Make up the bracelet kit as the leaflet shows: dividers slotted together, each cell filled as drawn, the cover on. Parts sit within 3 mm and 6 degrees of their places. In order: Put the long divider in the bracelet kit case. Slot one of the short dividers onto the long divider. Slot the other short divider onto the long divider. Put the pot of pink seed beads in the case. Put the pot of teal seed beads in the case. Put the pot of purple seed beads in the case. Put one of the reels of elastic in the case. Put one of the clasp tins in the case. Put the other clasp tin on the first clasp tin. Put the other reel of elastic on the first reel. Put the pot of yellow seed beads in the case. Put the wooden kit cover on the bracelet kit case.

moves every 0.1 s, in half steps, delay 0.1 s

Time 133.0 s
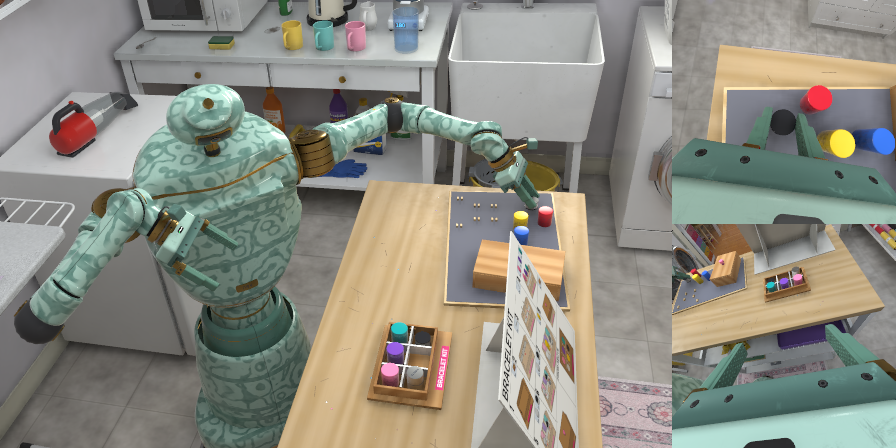C537 R420730521577562484477504403110e331737501 L603778620556579475459499409033e520740679

L478448462500508500500
L460466433502512501500
L448486418500514500500e499494502
L442500412499516502500e505500496
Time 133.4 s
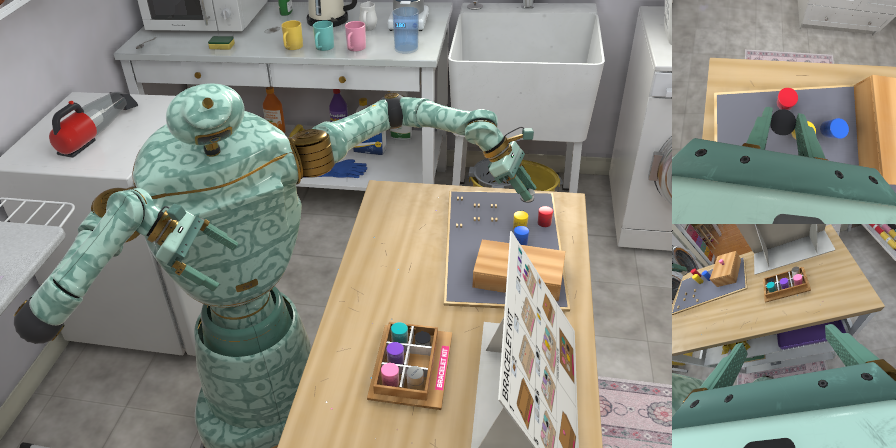C537 R420730521577562484477504403110e331737501 L596766611555579472453501411033e521736679

L441504414499516502500e505500496
L441504414499516502500
L440506411499516502500
L440504411499516502500
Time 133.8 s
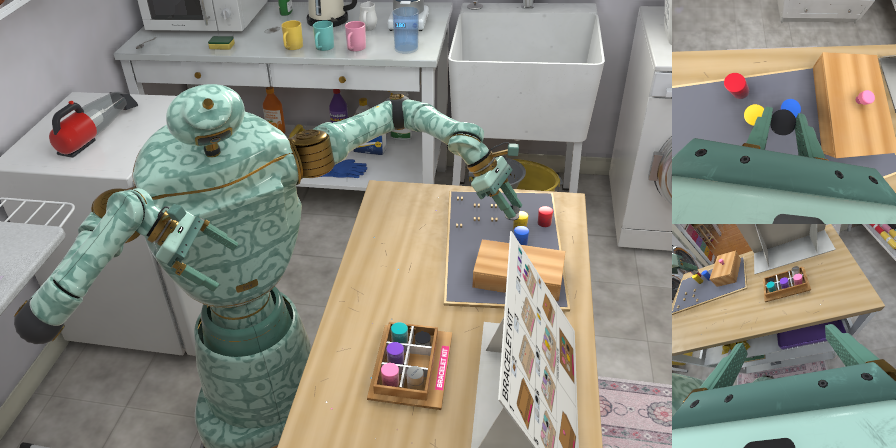C537 R420730521577562484477504403110e331738500 L584766595552579466445500417033e524736675

L439504413500516500500
L440504411500516500500
L440504411499516502500
L441504414499516502500
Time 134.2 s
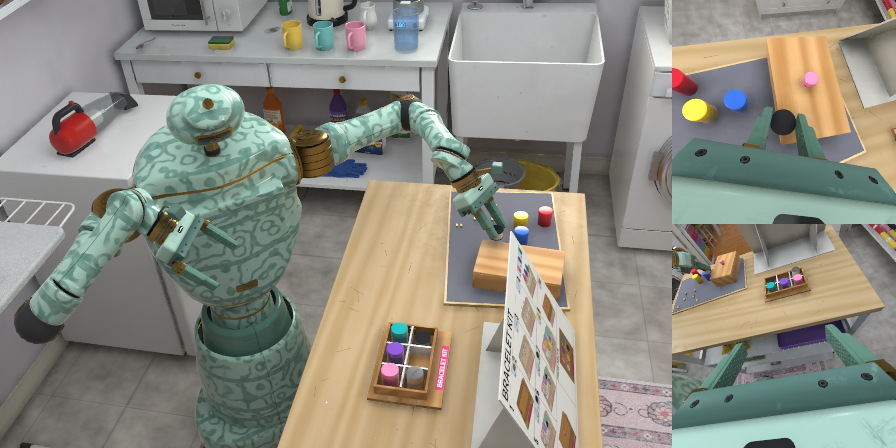C537 R420730521577562484477504403110e331737500 L570765577548579461436500423033e531733668

L439504413500516500500
L439504413500516500500
L439504413499516502500
L439504413499516502500
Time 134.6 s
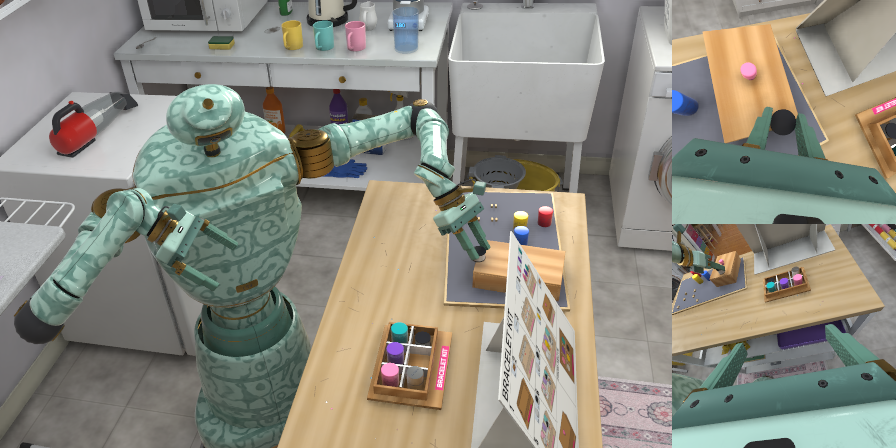C537 R420730521577562484477504403110e331737500 L555766556542579455426500432033e538730655

L439504413500516500500e529484413
L439502413500516500500e522480412
L439502413498514499500
L438506414500514500500
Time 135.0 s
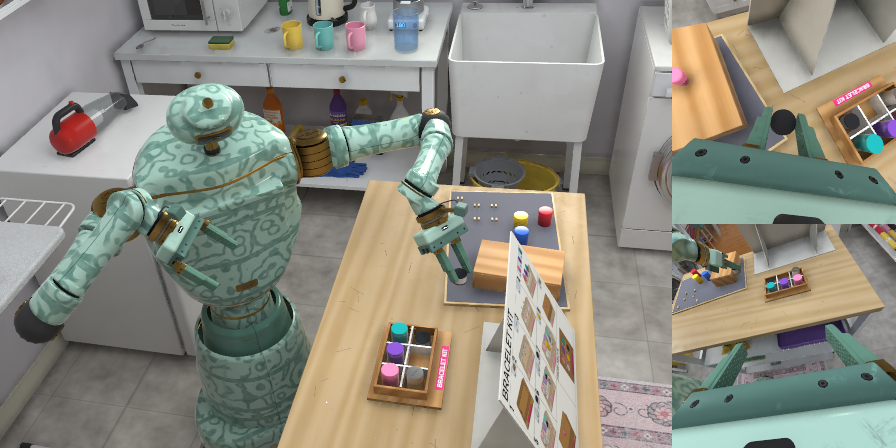C537 R420730521577562484477504403110e331737501 L541765538536579450419500441033e543728637

L438504414499516502500
L438504414499516502500
L440506415500516500500
L444514420500516500500e485486404
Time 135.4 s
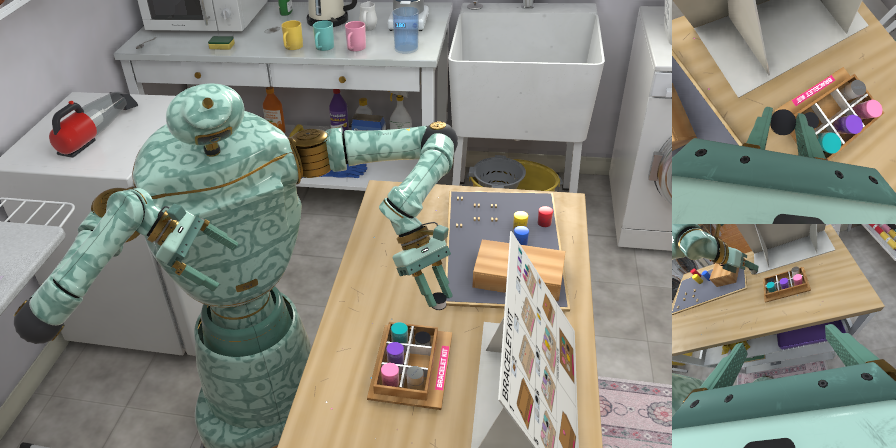C537 R420730521577562484477504403110e331737501 L527766520531579447413500450033e544726617

L461532443498512499500
L478546467497508501500
L493536487
hold
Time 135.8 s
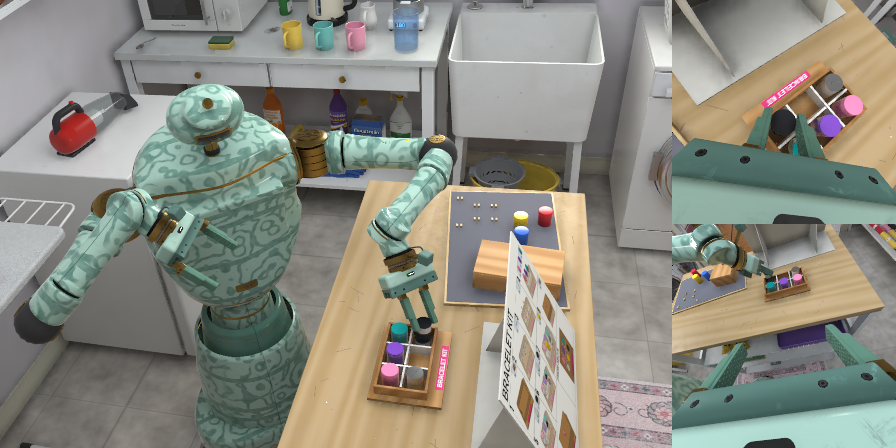C537 R420730521577562484477504403110e331737501 L519771510527579444410500456033e542728604

L504506498
hold
L503506499
L503516499
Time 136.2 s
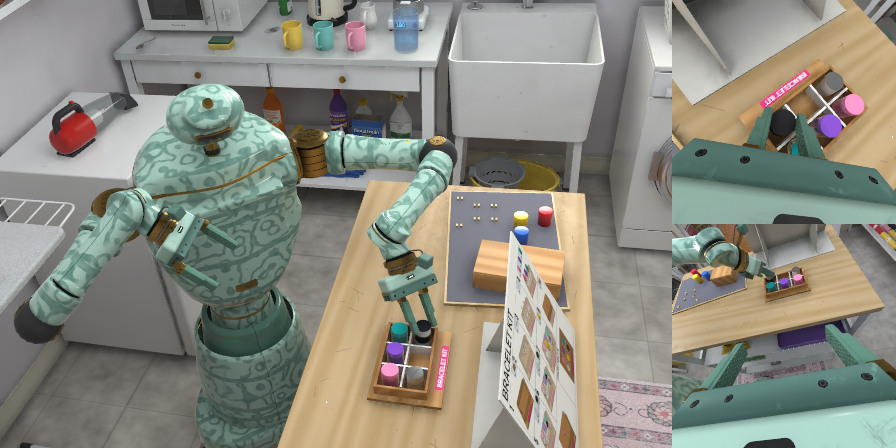C537 R420730521577562484477504403110e331737501 L518773510526578444410499457033e542728604

L502526501
L503526499
L504520498
hold
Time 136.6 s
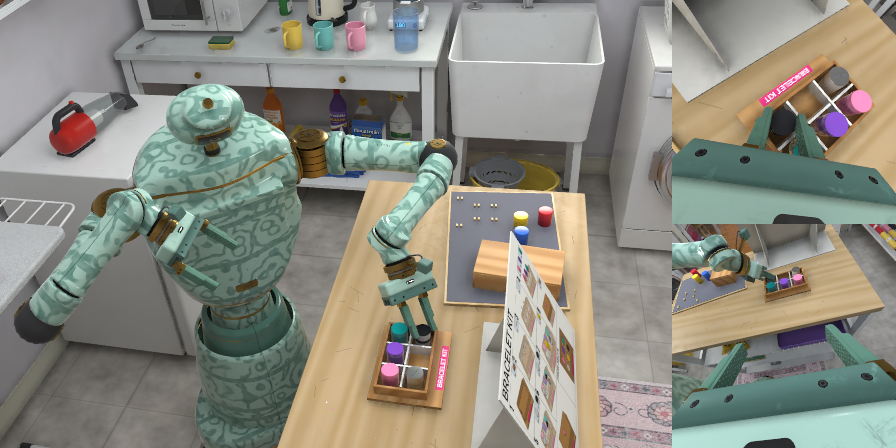C537 R420730521577562484477504403110e331737501 L518777510526578444410499457033e542730604

hold
L503508499
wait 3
L502508501502500501510
L502508501502500501508
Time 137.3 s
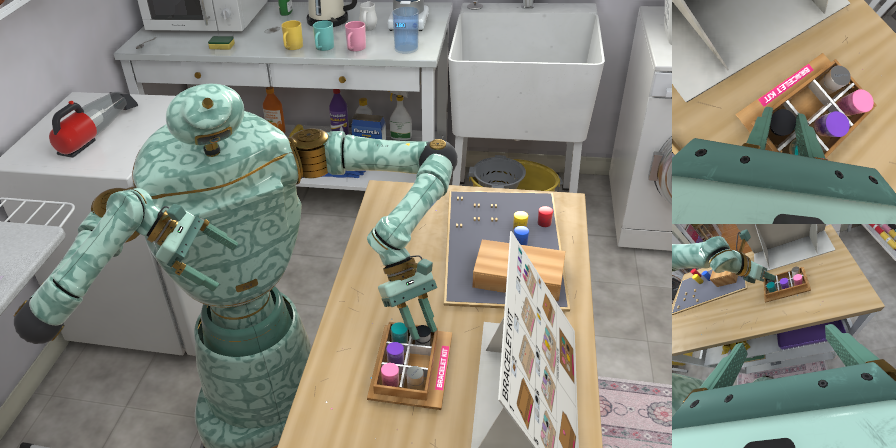C537 R420730521577562484477504403110e331737501 L518777510526578444410499457033e542730604

hold
hold
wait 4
L502502497
hold
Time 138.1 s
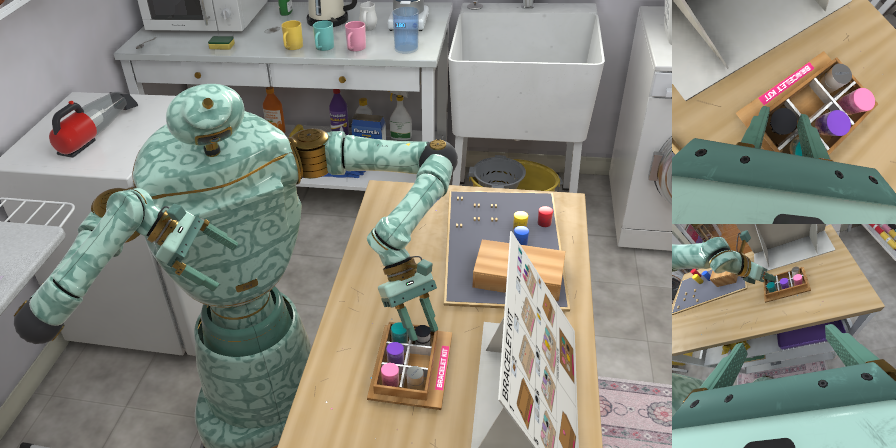C537 R420730521577562484477504403110e331737501 L518778510526579444410499457041e542730604

hold
hold
L503484499
L505466503
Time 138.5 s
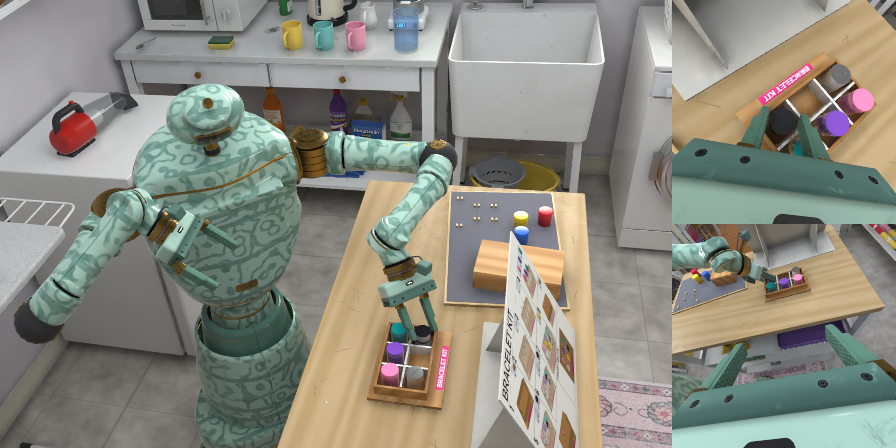C537 R420730521577562484477504403110e331737501 L518777510526579444410499457041e542730604

L517462519500496500500
L534468538500490500513
L553482560499488502500
L567498577500488500500
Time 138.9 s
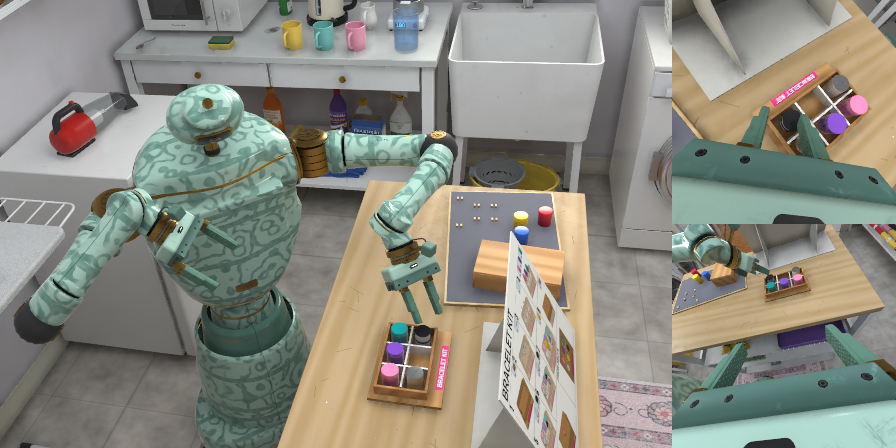C537 R420730521577562484477504403110e331737501 L522769516529578445412499453041e543727608

L572506584502486501500
L572508584502486501500
L571508582502486501500
L570508583502486501500
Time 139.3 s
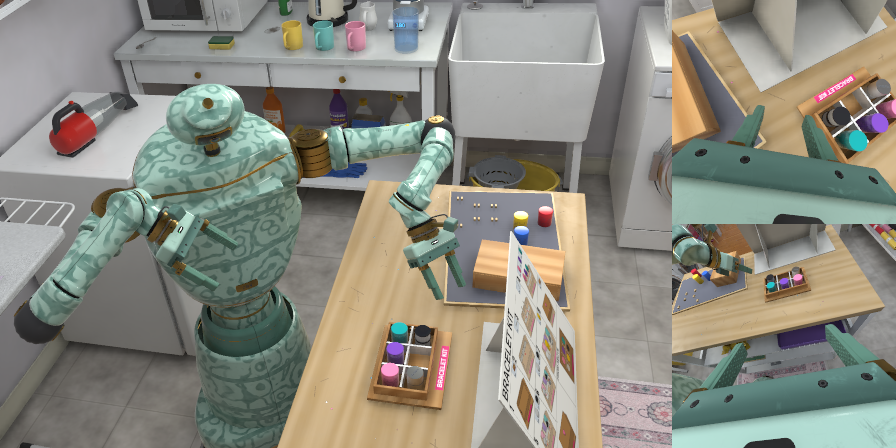C537 R420730521577562484477504403110e331737501 L537769534534578448417499444054e544728629

L572508584502486501500
L570508583500486500500
L570506583500486500500
L571506586503486499500e470508577
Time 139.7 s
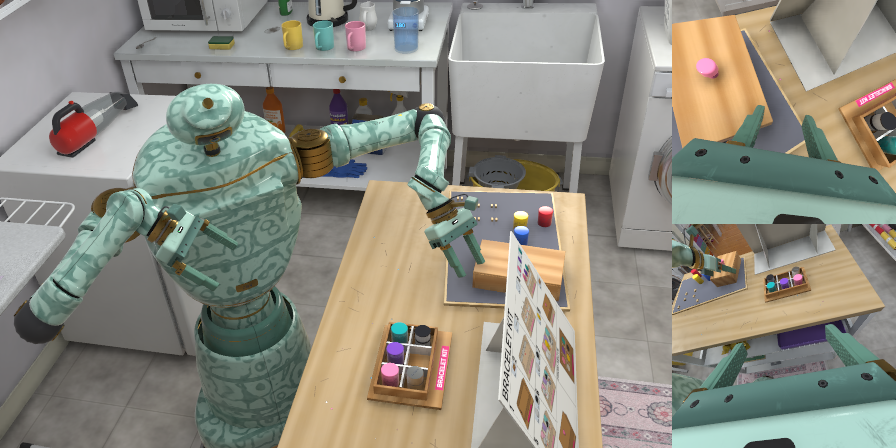C537 R420730521577562484477504403110e331737501 L551769552539578452423499436054e541730648

L571508586503486499500e467512571
L570508583502486501500e464514567
L572506584502486501500e463512562
L571508586502486501500
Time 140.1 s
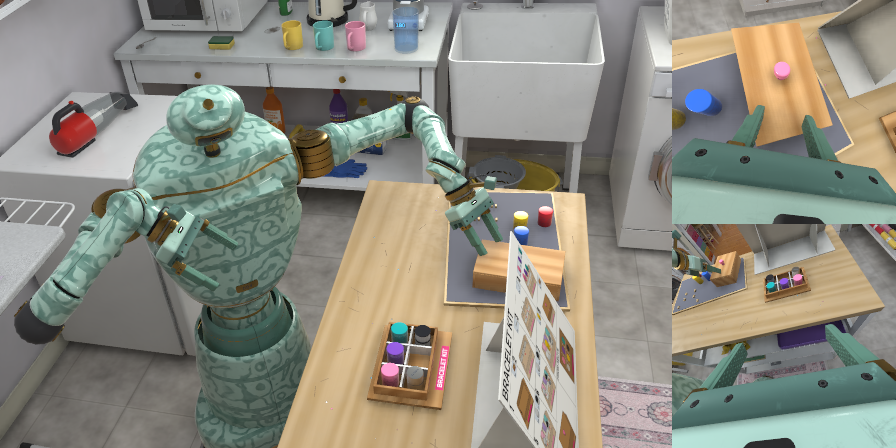C537 R420730521577562484477504403110e331737500 L566769570544579456430500429054e534732663

L571508586500486500500
L570508583500486500500
L570508583502486501500e467506539
L568506582502486501500e470508533
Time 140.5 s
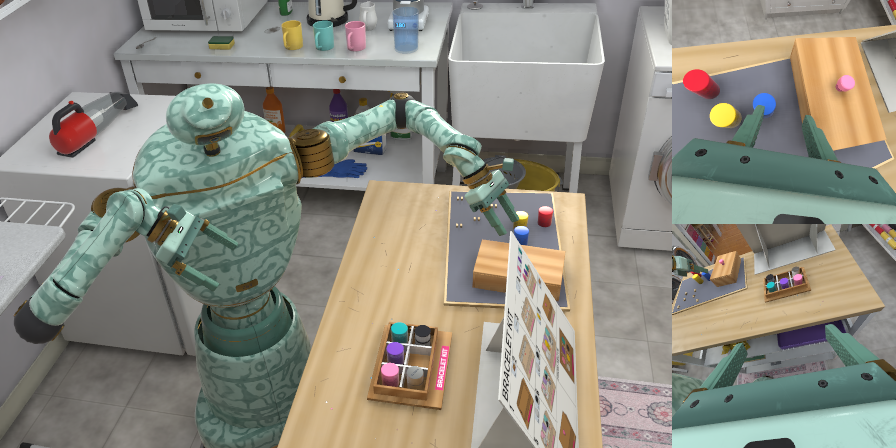C537 R420730521577562484477504403110e331737501 L580770588548579461437499422054e527734673

L560506573500488500500e473506528
L548506557500490500500e478502522
L528506532e484500516
L513504510e485502514
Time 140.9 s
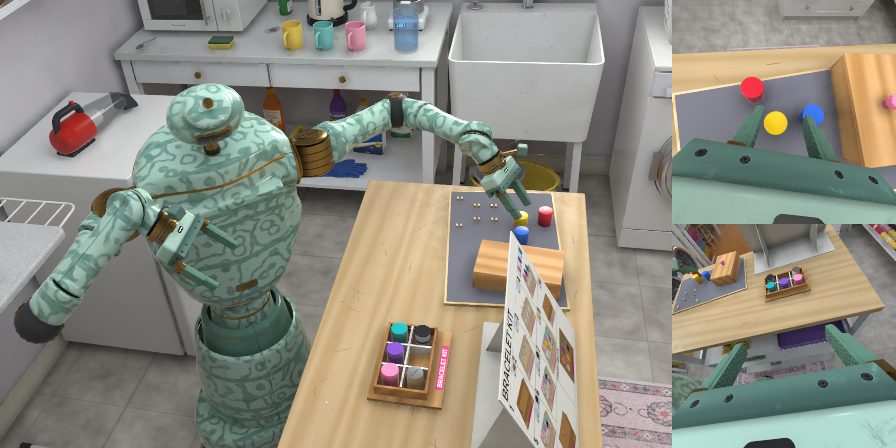C537 R420730521577562484477504403110e331737501 L592770602550579465444499417054e523735677

hold
hold
hold
hold
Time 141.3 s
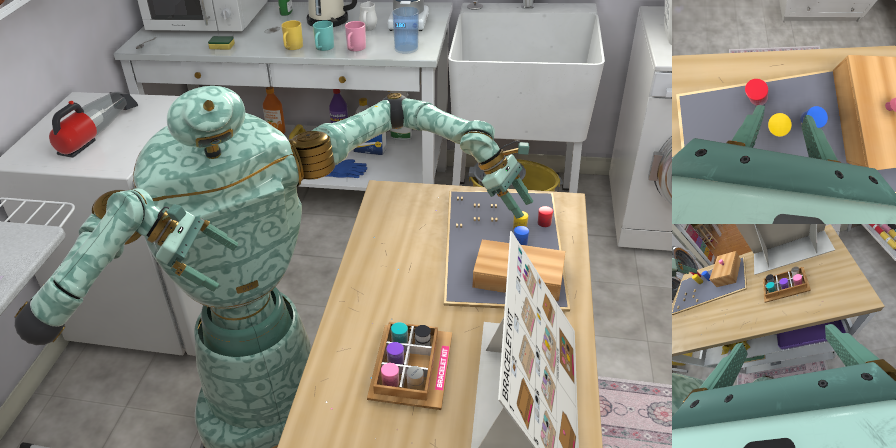C537 R420730521577562484477504403110e331738500 L592770603551579465444500417054e523736677

L503524499500500500494
L504540500
L504540500
L504532500
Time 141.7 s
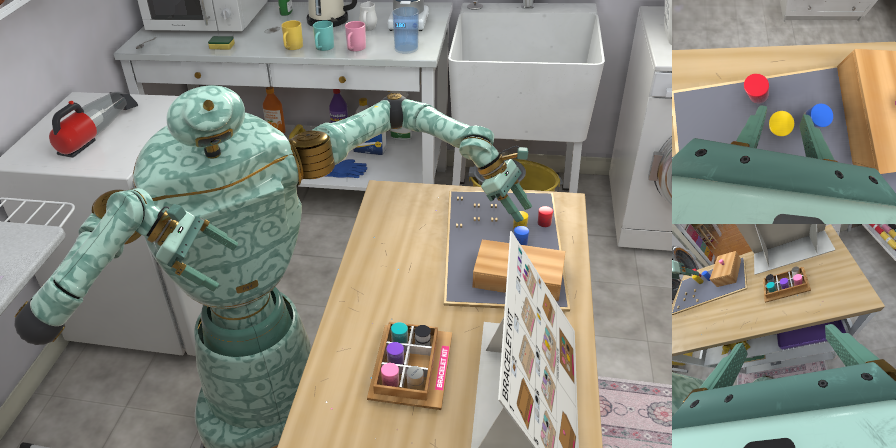C537 R420730521577562484477504403110e331738500 L592775603551579465444500417048e522736678

hold
L503508499
hold
L503506499500500500460
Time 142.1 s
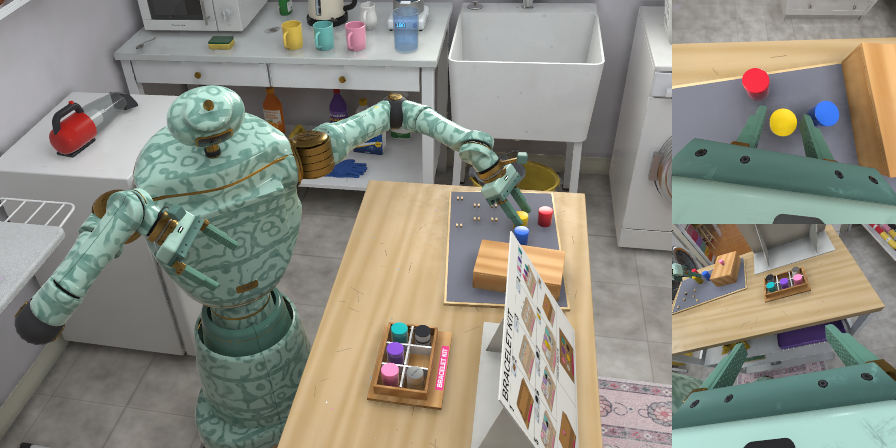C537 R420730521577562484477504403110e331738500 L592777603551579465444500417048e522736678

L505506498500500500460
L505506498500500500465
hold
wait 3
L503486499
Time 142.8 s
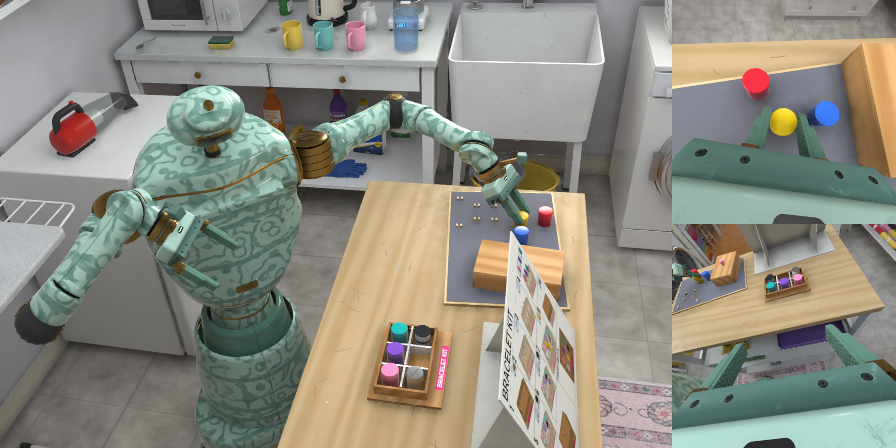C537 R420730521577562484477504403110e331738500 L592777603551578465444500417035e522736678

L504466498
L501444494
L496434486502502501500e498492503
L477444459502506501500
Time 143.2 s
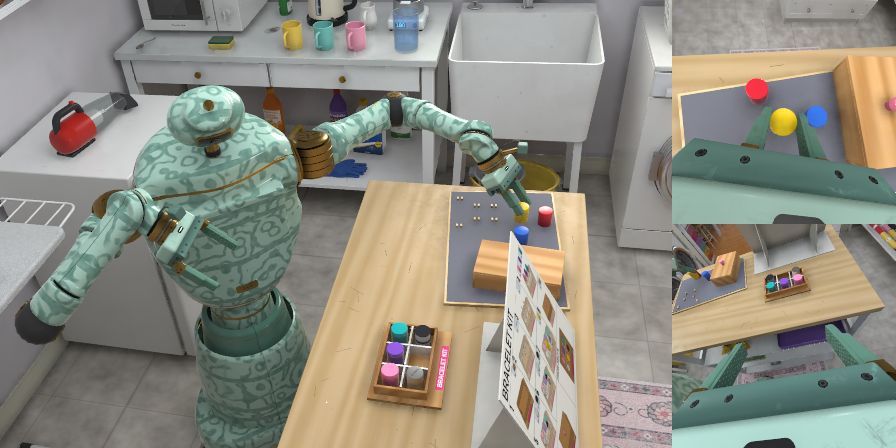C537 R420730521577562484477504403110e331738500 L591768603551579465444500417035e522735678

L457466430499508502500
L445488414500508500500
L442500407500508500500
L442504407499508502500
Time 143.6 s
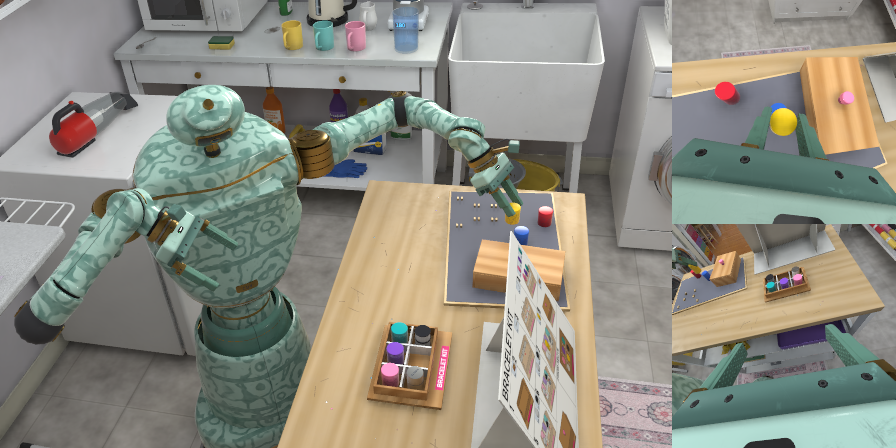C537 R420730521577562484477504403110e331738500 L583761591550579463440501420035e526732673

L441504409499508502500
L441504409500510500500
L440504406498510499500
L440504406499508502500
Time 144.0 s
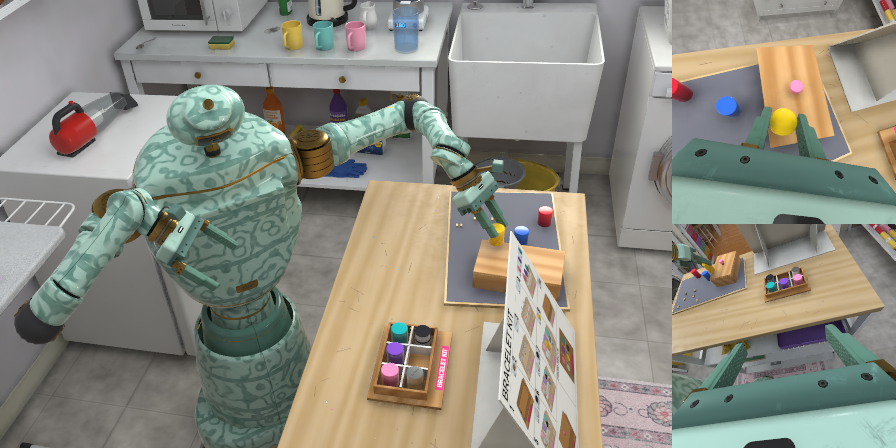C537 R420730521577562484477504403110e331737500 L569761572547579461436501424035e534730663

L439504408499508502500
L441502409500510500500
L439502408500510500500e531490409
L438504407500510500500e524486401
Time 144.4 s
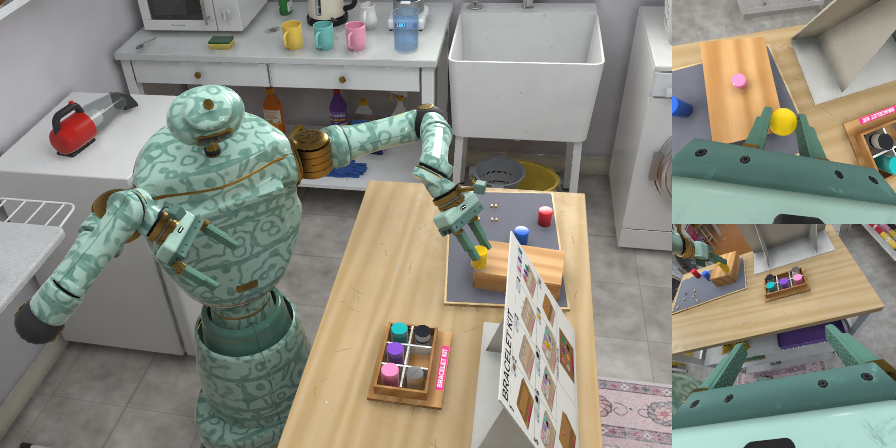C537 R420730521577562484477504403110e331737500 L554761550544579457430500428035e541729647

L441502409498508499500e516484399
L441504409500508500500
L439504408499510502500
L438504410499510502500
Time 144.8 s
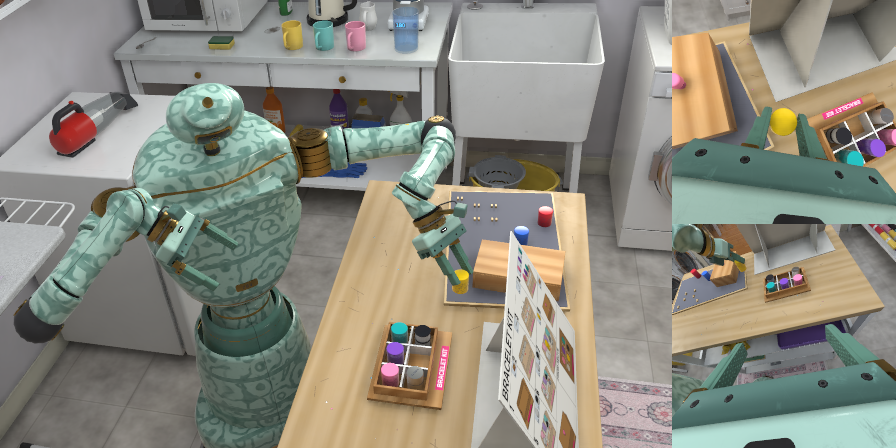C537 R420730521577562484477504403110e331737501 L540761531542579455426500433035e544727626

L438504410498508499500
L438504410498508499500
L439504408500510500500
L440506411500510500500e465482395
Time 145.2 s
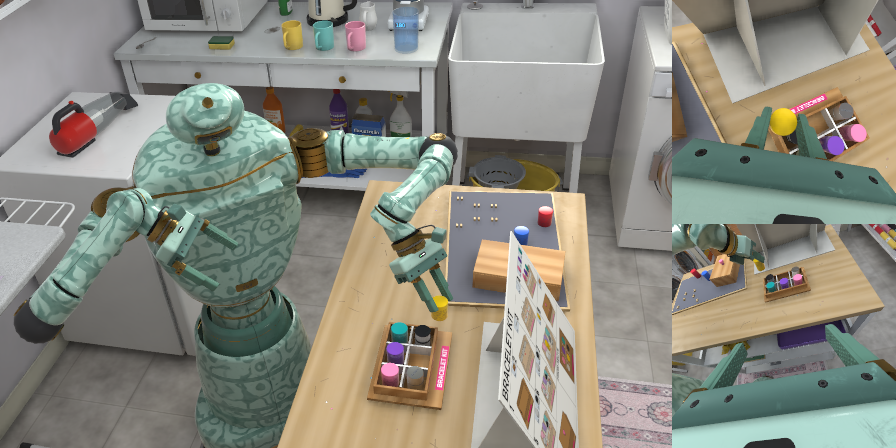C537 R420730521577562484477504403110e331737501 L528761515539579452423500437035e542727605

L444514416500508500500
L461532439498506499500
L479548465497504501500e480496461
L494538485
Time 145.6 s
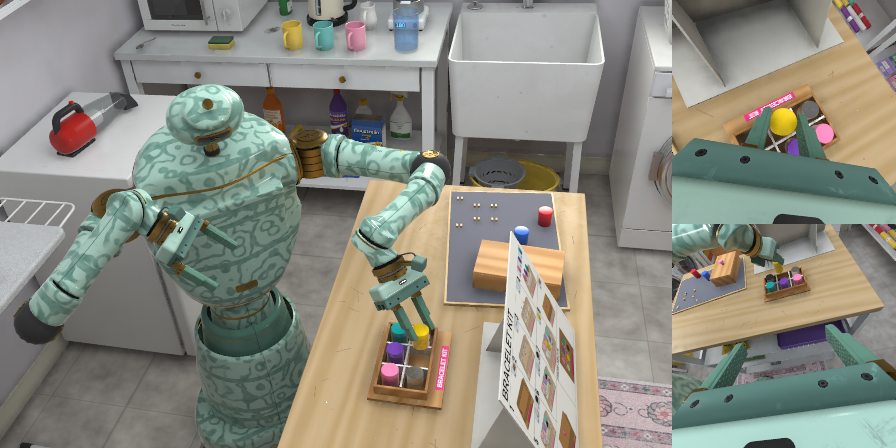C537 R420730521577562484477504403110e331737500 L515765497537579450419500441035e536727587

L503514495500502500500
L503506499
hold
L503506499
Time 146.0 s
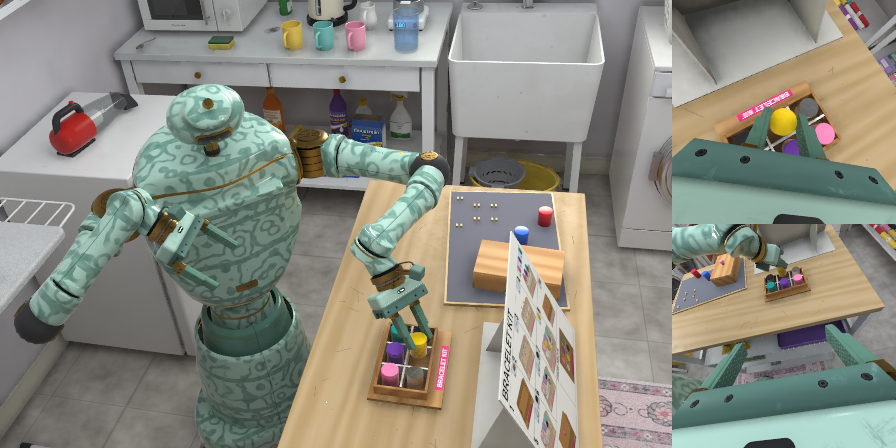C537 R420730521577562484477504403110e331737501 L515768496536578449419500442035e535727586

L504520498
L504536498
L504542498
L504538498
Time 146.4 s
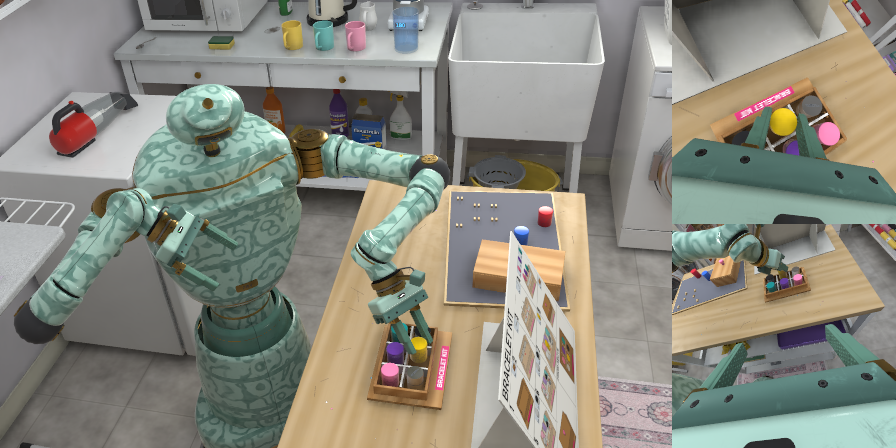C537 R420730521577562484477504403110e331737501 L515773496536578450419500442035e535729586

L503530499
L503522499
L503514499
hold
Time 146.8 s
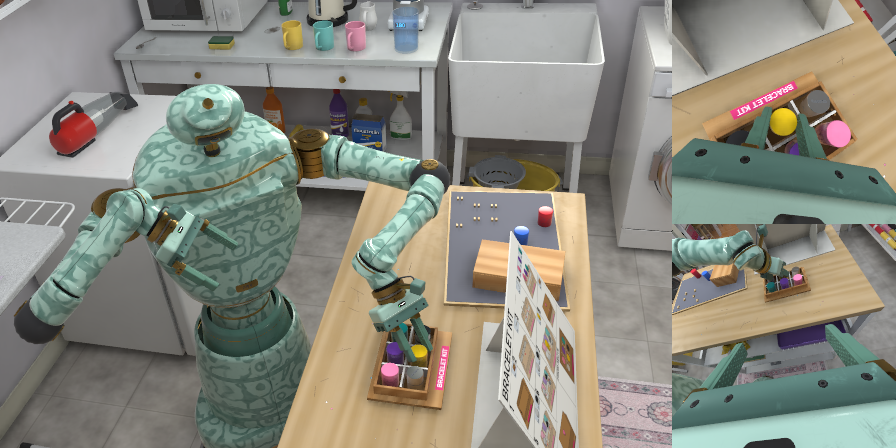C537 R420730521577562484477504403110e331737501 L515778496536578449419500442035e535732586

hold
L503506499500500500510
L503506499500500500508
hold
L504504498
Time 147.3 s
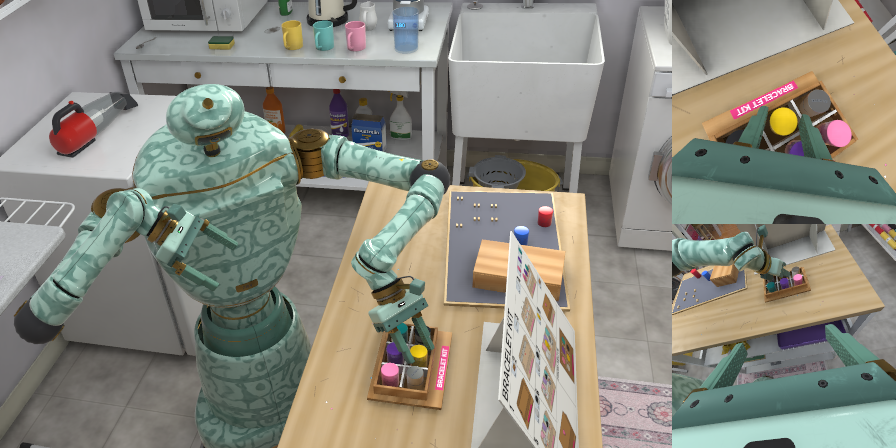C537 R420730521577562484477504403110e331737501 L515778496536578449419500442043e535732586

hold
hold
L503486499
L504466500
L518458513500498500500
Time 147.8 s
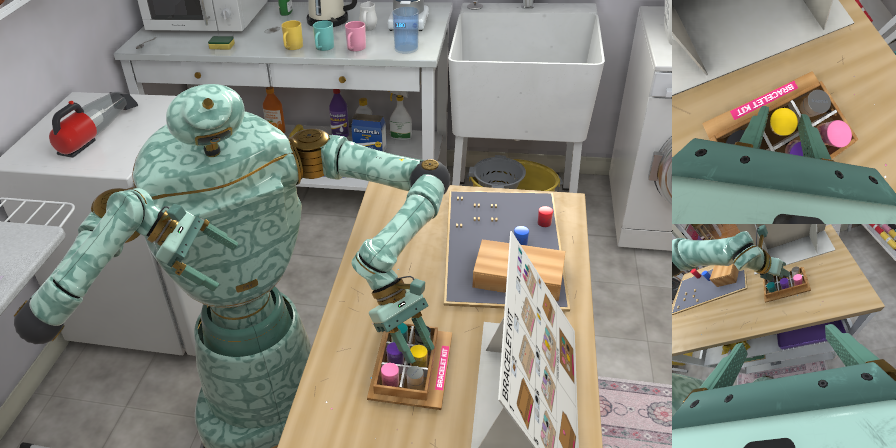C537 R420730521577562484477504403110e331737501 L515777496536578449419500442043e535732586

L536462530498496499497
L558476549497494498500
L571490561497494498500
L577496567497494498500
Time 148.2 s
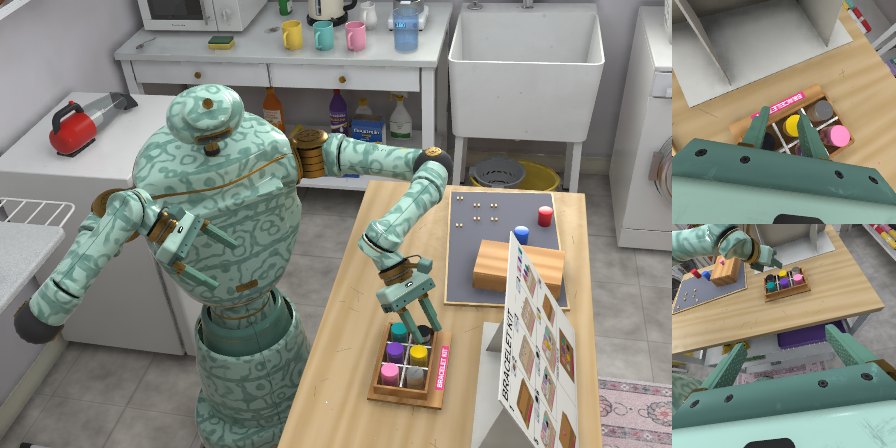C537 R420730521577562484477504403110e331737501 L521768503538577449420500440040e539728594

L578498569497494498500
L576500568499494497500
L576498568499494497500
L576498568497494498500
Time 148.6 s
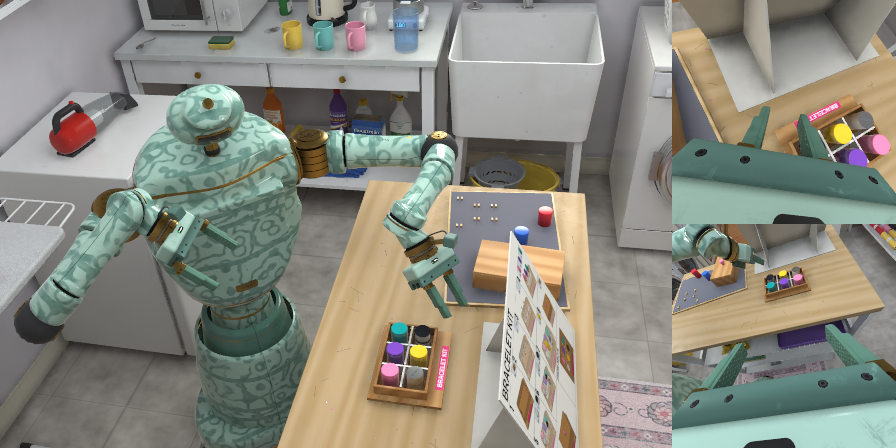C537 R420730521577562484477504403110e331737501 L535767516542575448422500437040e544729613

L578498569497494498500
L578498569498494496500
L580498570498494496500
L578498569498494496500
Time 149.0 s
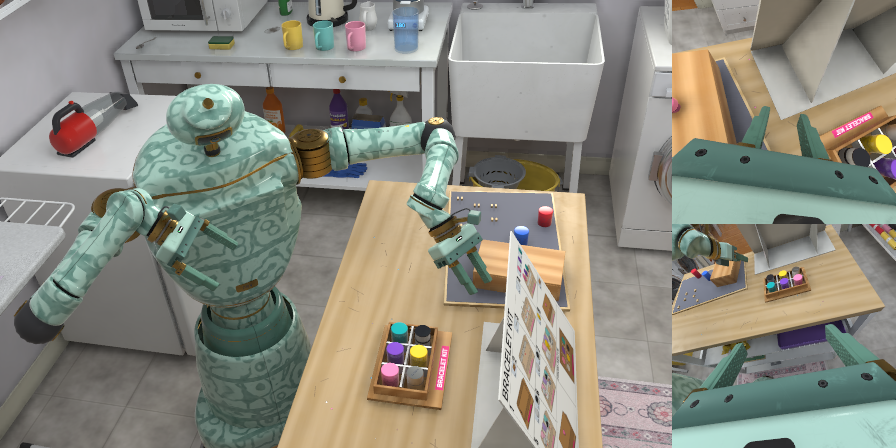C537 R420730521577562484477504403110e331737501 L553765532546572449426500433040e544730631

L580498570498494496500
L576498568497494498500
L574498565497494498500
L566500558
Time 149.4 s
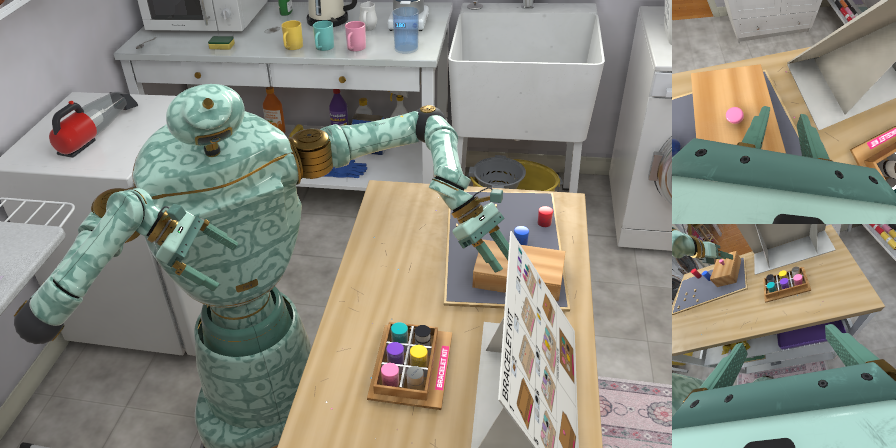C537 R420730521577562484477504403110e331737501 L569763547550570449428500430040e541730647

L554502547499496497500
L534502526
hold
hold
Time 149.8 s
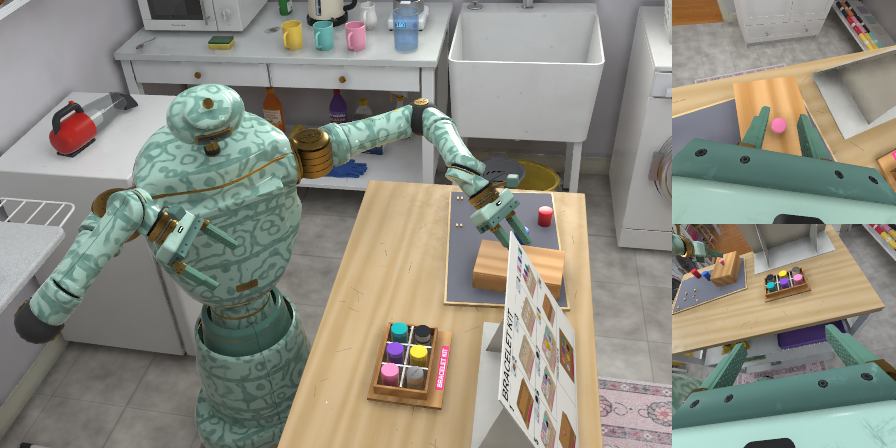C537 R420730521577562484477504403110e331737501 L580763557553568449430500428040e538730655

hold
L503522499500500500495
L502538501
L503540502
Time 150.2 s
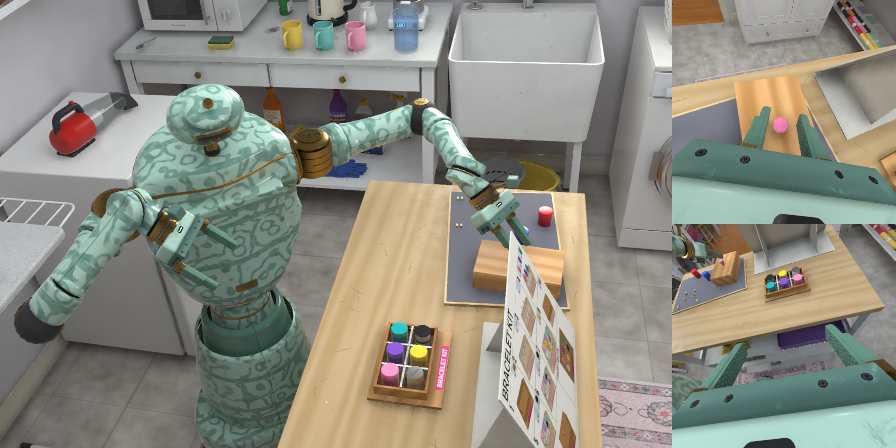C537 R420730521577562484477504403110e331737501 L580765557553568449431500428034e538730655

L504530500e498506508
L503518499e498506508
hold
hold
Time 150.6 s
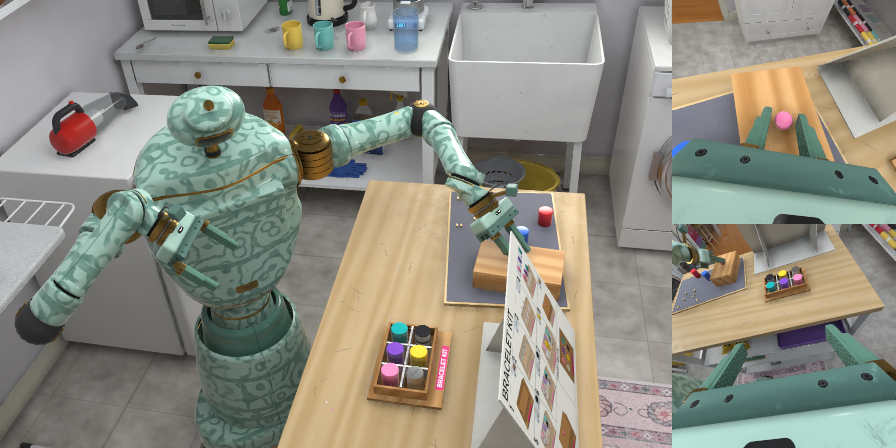C537 R420730521577562484477504403110e331738500 L580769557553568449431500428035e538731655

L505504498500502500466
hold
L504506498
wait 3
L503488499
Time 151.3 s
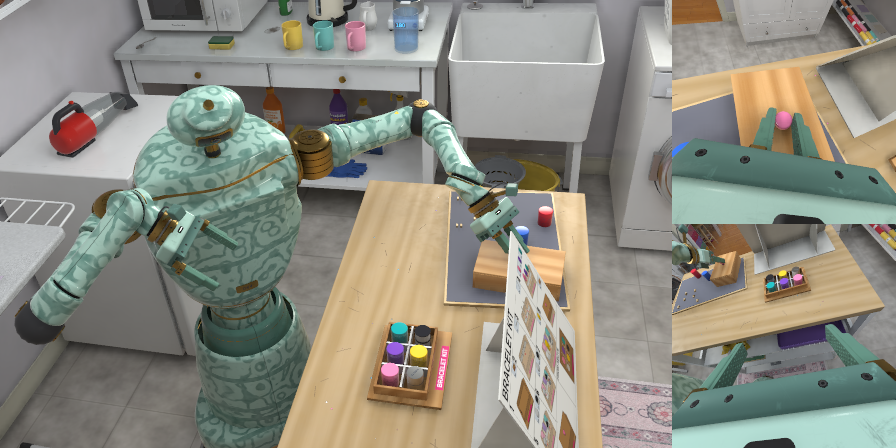C537 R420730521577562484477504403110e331738500 L580769557553568449430500429023e538731655

L503468499
L502444497
L496434495499506502500
L477444492499518502500
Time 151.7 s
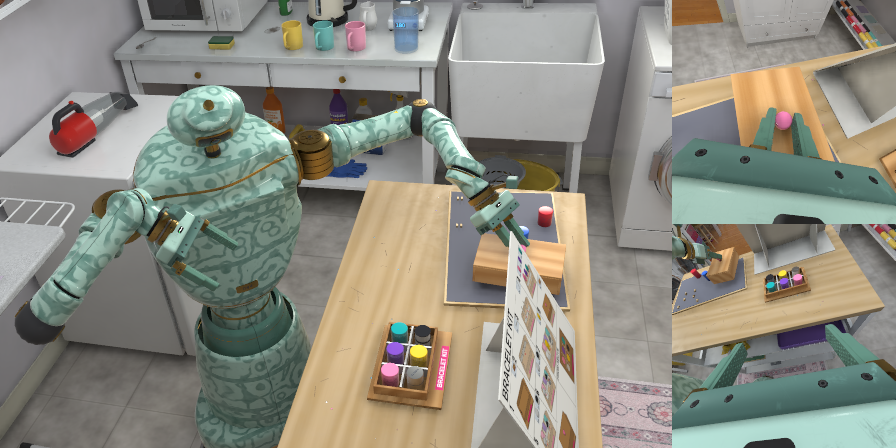C537 R420730521577562484477504403110e331738500 L580762557552568449430500429023e538730655

L459460488500530500500
L442482485500534500500
L434496483500536500500
L432504482500536500500e494506515
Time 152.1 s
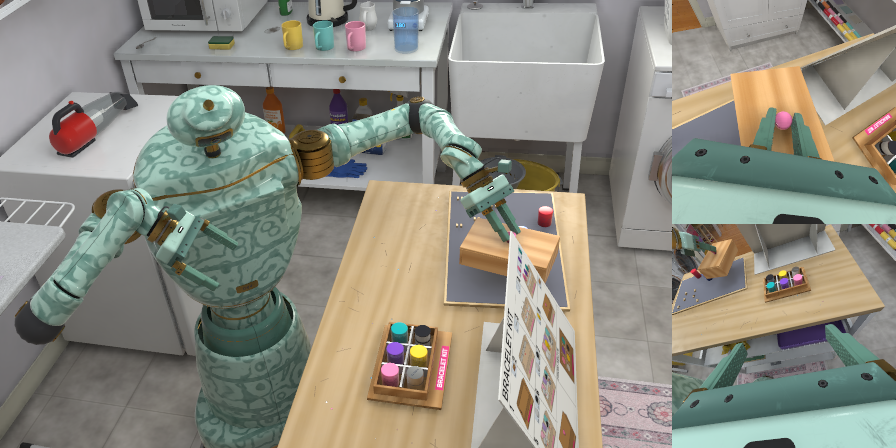C537 R420730521577562484477504403110e331738500 L573753556544568442420500440023e537729658

L432504482500536500500
L431504479500538500500
L432508478500538500500
L432506473499536502500
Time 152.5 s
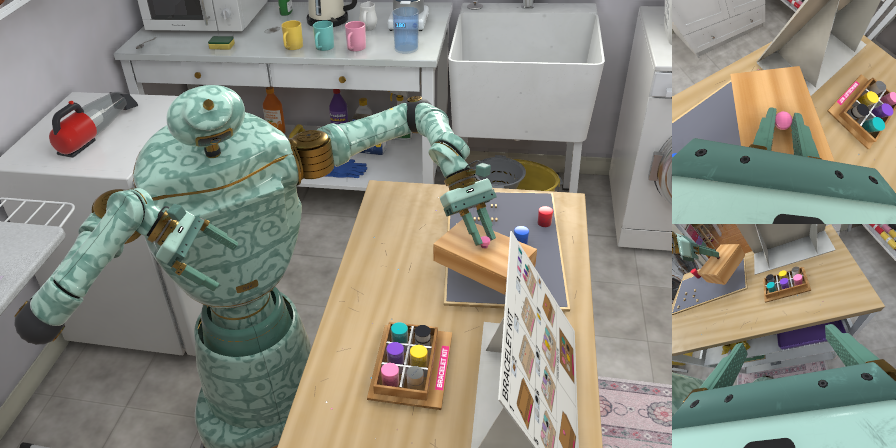C537 R420730521577562484477504403110e331738500 L555752552525568431406501466023e535730660

L434506470501536503500
L436506466502536501500
L438506463500538500500
L439506461499538502500
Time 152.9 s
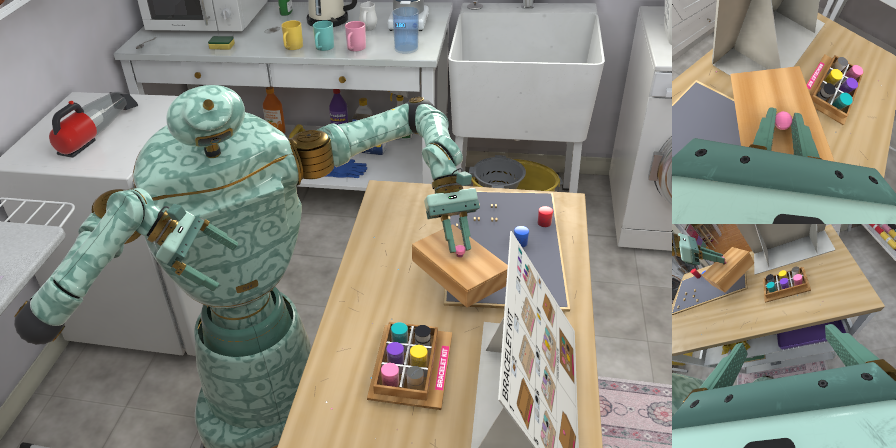C537 R420730521577562484477504403110e331738500 L541753547506568427400500492023e537730657

L440506459499536502500
L443506459500536500500
L444506457500536500500
L446508458500536500500e519490446
